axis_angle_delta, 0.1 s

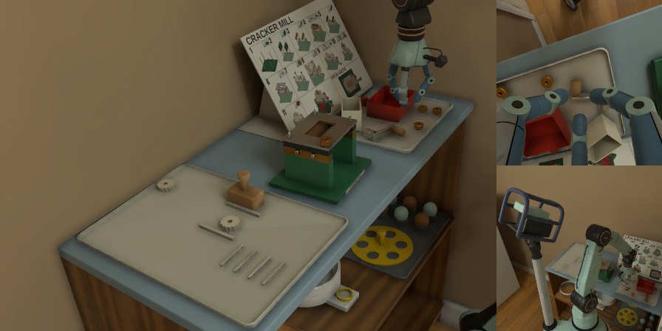R 285 -260 116, 0 1 -100, 95 32 1, 29, tips 0 -23 147, 20 11 146, -19 12 146. Base. Camera 303 1030 713, 25 -82 -52, -97 -24 -9

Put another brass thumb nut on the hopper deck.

position: -2.3 -3.6 -2.8; rotation: -0.07 0.03 1.00 9.6; thumb: 0.0 0.1 0.0; index: 0.0 0.0 0.0; middle: 0.0 0.0 0.0
base: 0.0 0.0 0.0
